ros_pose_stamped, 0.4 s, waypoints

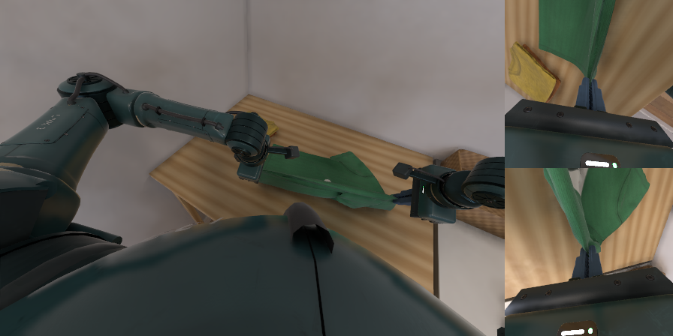R 395 -309 873, 37 -3 -93, 93 -8 37, 4. L 392 74 883, 36 -4 -93, -93 7 -37, 3. Base. Head 14 53. Camera 101 18 1275, 59 15 -79, 25 -97 0
right_pose: {position: {x: 0.3949, y: -0.3089, z: 0.8725}, orientation: {x: 0.724, y: 0.665, z: 0.126, w: 0.137}}
right_gripper: {position: 0.0036}
left_pose: {position: {x: 0.3919, y: 0.0740, z: 0.8831}, orientation: {x: -0.667, y: 0.721, z: -0.140, w: 0.123}}
left_gripper: {position: 0.0026}
base: {forward: 0.0000, left: 0.0000, turn_left: 0.000}
head: {pan: 0.248, tilt: 0.919}

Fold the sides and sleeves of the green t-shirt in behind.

right_pose: {position: {x: 0.3652, y: -0.3061, z: 0.8408}, orientation: {x: 0.727, y: 0.668, z: 0.108, w: 0.117}}
right_gripper: {position: 0.0000}
left_pose: {position: {x: 0.3564, y: 0.0772, z: 0.8465}, orientation: {x: -0.671, y: 0.725, z: -0.121, w: 0.103}}
left_gripper: {position: 0.0007}
base: {forward: 0.0001, left: 0.0001, turn_left: 0.000}
